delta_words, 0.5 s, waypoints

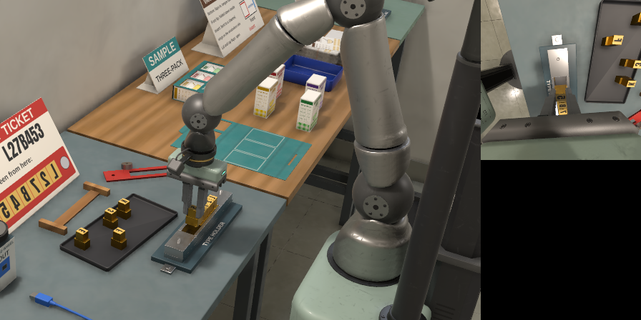R -3 918 1360, 0 100 0, -92 0 39, 18. Camera 1006, 5 50 86, 99 -10 0

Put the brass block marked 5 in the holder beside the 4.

R down 4 away 1 tipaway 0 close 18
